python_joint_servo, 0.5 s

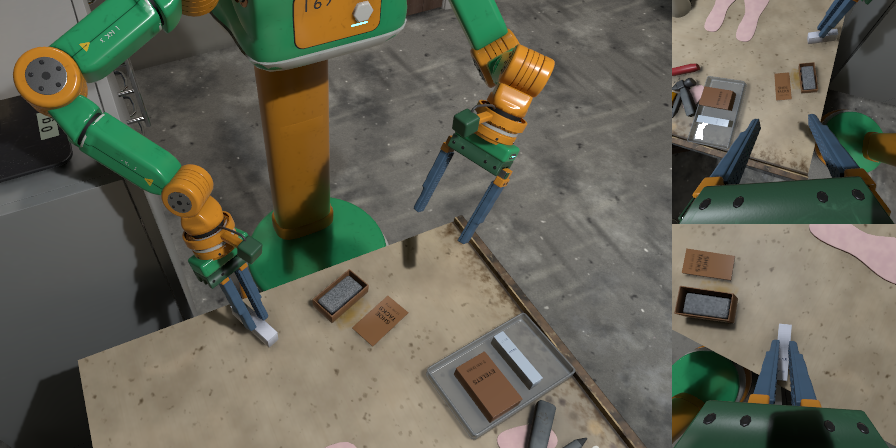R joints 54 72 -93 111 47 -39 -146, 358 -240 608, 38 15 -91, 39 -92 1, 13. L joints 30 21 -23 110 54 -99 152, 382 53 720, 18 -49 -85, -94 -35 0, 71. Torso joints 621. Camera 791 -298 1360, -57 25 -78, 41 91 0
right.servo_j([0.935, 1.263, -1.624, 1.943, 0.824, -0.677, -2.546])
right.gripper.move(0.013)
left.servo_j([0.517, 0.367, -0.394, 1.916, 0.944, -1.730, 2.661])
left.gripper.move(0.071)
torso.move(0.621)

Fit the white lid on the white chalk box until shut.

right.servo_j([0.943, 1.277, -1.619, 1.968, 0.829, -0.694, -2.545])
right.gripper.move(0.028)
left.servo_j([0.518, 0.368, -0.393, 1.919, 0.945, -1.732, 2.663])
